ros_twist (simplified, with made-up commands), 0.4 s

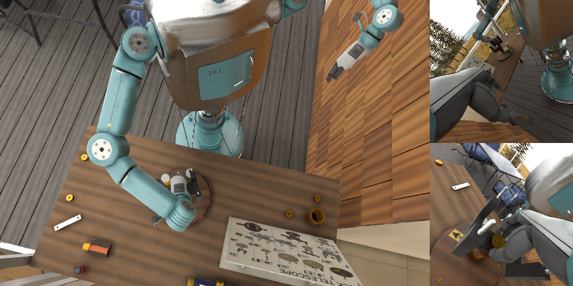R 395 -294 144, 0 0 -100, -96 28 0, 34, tips 15 21 125, 24 71 125, 6 71 125. L 253 380 307, 0 0 -100, -35 94 0, 33, tips 15 -14 124, 15 -80 125, 6 -44 74. Base. Camera 593 -265 1122, -31 16 -94, 40 92 2

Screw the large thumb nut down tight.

right_twist: {linear: {x: 0.000, y: 0.000, z: -0.001}, angular: {x: 0.00, y: -0.01, z: -1.34}}
right_gripper: {position: 0.017}
right_thumb: {thumb_x: 0.003, thumb_y: 0.028, thumb_z: -0.007}
right_index: {index_x: -0.004, index_y: -0.010, index_z: -0.002}
right_middle: {middle_x: 0.001, middle_y: -0.007, middle_z: -0.004}
left_twist: {linear: {x: 0.000, y: 0.000, z: 0.000}, angular: {x: 0.00, y: 0.00, z: 0.00}}
left_gripper: {position: 0.033}
left_thumb: {thumb_x: 0.000, thumb_y: 0.000, thumb_z: 0.000}
left_index: {index_x: 0.000, index_y: 0.000, index_z: 0.000}
left_middle: {middle_x: 0.000, middle_y: 0.000, middle_z: 0.000}
cmd_vel: {linear: {x: 0.000, y: 0.000}, angular: {z: 0.000}}
